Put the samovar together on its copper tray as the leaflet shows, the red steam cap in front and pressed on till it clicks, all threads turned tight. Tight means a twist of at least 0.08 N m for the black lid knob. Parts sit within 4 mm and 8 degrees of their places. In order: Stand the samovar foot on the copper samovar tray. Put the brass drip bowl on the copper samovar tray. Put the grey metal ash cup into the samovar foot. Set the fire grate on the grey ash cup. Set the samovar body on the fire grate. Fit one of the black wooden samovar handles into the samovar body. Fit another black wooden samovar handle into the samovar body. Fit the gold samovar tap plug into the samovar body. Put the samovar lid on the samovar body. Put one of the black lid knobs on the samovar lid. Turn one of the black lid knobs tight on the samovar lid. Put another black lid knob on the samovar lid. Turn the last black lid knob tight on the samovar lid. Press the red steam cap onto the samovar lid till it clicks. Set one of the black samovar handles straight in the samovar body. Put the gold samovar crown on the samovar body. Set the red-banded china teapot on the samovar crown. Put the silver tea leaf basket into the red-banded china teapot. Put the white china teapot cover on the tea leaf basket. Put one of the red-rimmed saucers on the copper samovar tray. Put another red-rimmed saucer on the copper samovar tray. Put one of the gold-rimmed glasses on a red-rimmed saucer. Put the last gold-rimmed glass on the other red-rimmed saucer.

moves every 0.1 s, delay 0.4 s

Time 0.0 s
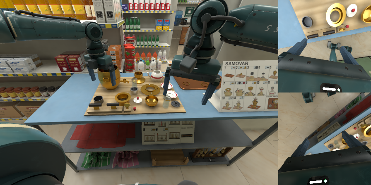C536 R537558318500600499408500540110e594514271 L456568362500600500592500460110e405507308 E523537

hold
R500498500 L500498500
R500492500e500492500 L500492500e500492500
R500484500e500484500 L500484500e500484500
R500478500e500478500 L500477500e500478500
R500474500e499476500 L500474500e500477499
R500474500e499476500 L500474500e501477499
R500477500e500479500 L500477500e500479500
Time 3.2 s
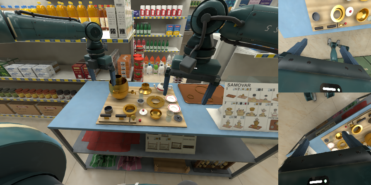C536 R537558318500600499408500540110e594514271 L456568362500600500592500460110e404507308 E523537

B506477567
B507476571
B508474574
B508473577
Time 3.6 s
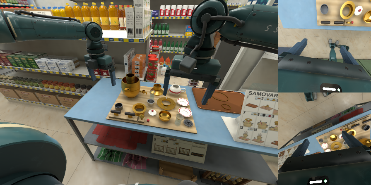C536 R537558318500600499408500540110e594514271 L456568362500600500592500460110e405507308 E523537

B508472580
B508471583
B509470586
B509470586
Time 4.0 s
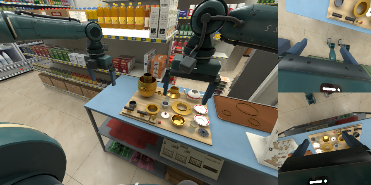C536 R537558318500600499408500540110e594514268 L456568362500600500592500460110e406507311 E523537

B509470587
B509470587
B509470588
B509470586
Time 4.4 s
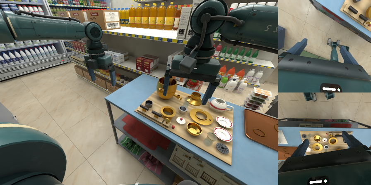C536 R537558318500600499408500540110e594514268 L456568362500600500592500460110e406507312 E523537

B509470586
B509471584
B508472581
B508473578
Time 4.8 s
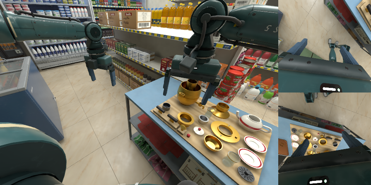C536 R537558318500600499408500540110e594514268 L456568362500600500592500460110e406507312 E523537

B507474577
B507475573
B507476568
B507477565
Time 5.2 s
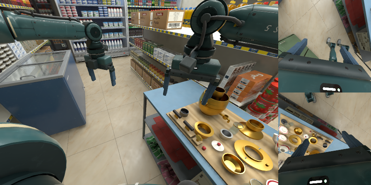C536 R537558318500600499408500540110e594514268 L456568362500600500592500460110e406507311 E523537

B506479560
B505481554
B504483549
B503485543
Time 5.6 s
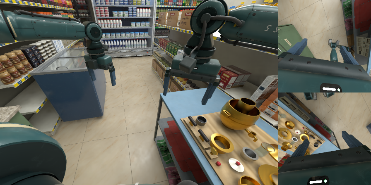C536 R537558318500600499408500540110e594514271 L456568362500600500592500460110e405507308 E523537

B503487537
B503489531
B502492525
B501494519
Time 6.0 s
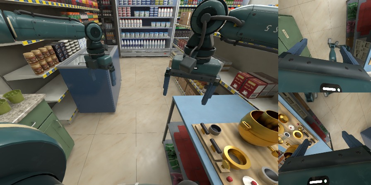C536 R537558318500600499408500540110e594514270 L456568362500600500592500460110e405507310 E523537

B501496512
hold
hold
hold
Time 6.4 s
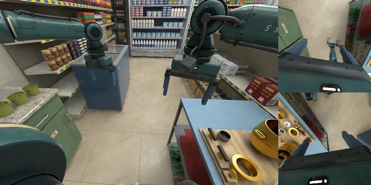C536 R537558318500600499408500540110e594514271 L456568362500600500592500460110e404507308 E523537

hold
hold
hold
E495500
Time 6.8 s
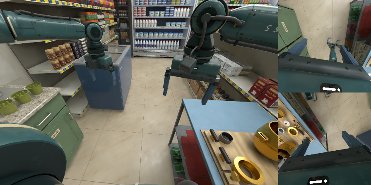C536 R537558318500600499408500540110e594514271 L456568362500600500592500460110e404507308 E523537

E478500
E450501
E418502
E388502
E364502
E346502
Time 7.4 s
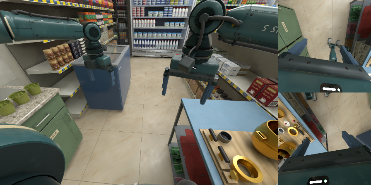C536 R536558318500600499408500539110e593514272 L455568362500600500592500461110e404507307 E522537

E338503
E339503
E350503
E369502
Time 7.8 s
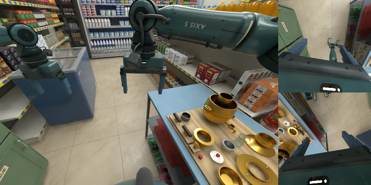C537 R503558325500600499400500505110e573514301 L412568339500600500600500495110e383506270 E503537

E396502
E430501
hold
hold
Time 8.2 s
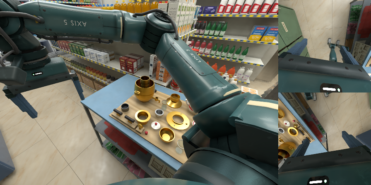C537 R436558302500600499424500436110e504514332 L361568249500600500576500565110e386506179 E459538

hold
hold
hold
hold
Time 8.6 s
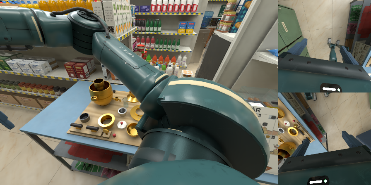C538 R414558274501600500452500412110e466514327 L363568198500600500548500588110e412506142 E438538

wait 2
R500500501500502500500
R499500504500504500500
R498501507499507501500
R497501510498511501500e503507508
R496502513498515501500e502511509
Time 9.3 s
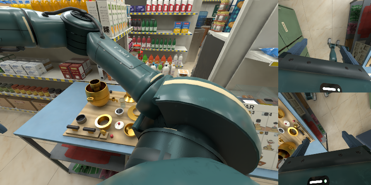C538 R413558273501600500454500411110e464514326 L363568195500600500546500589110e413506140 E437538

R495503516498519501500e504511511
R495503519498522502500e506511513
R495504522498525502500e507513514
R495505526497527501500e508514515
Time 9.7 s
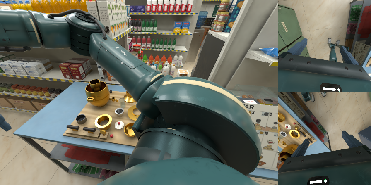C538 R412558276500600498442498418110e465514328 L363568195500600500546500589110e413506140 E437538

R495507530497531501500e510515516
R496508532497534501500e512516517
R497509535497537501500e514518518
R499510539497539500500e514519517
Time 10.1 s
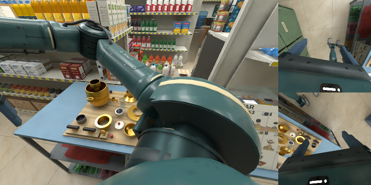C538 R410560284496600496419494442110e467520333 L363568195500600500546500589110e413506140 E437538

R501512542497541500500e518520518
R503514545497544500500e520521518
R505515547497546500500e523520518
R508517550497548500500e524520517
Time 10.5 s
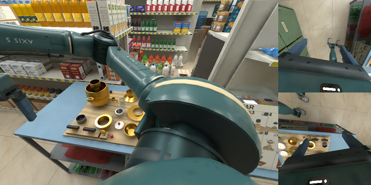C538 R409563299492600494401492490110e473527341 L363568195500600500546500589110e413506140 E437538

R512517551498549500500e526521516
R516518553498550499500e528520515
R520519553499551499500e529517513 Le500501500
R523519554500551500500e530516512 Le500501500
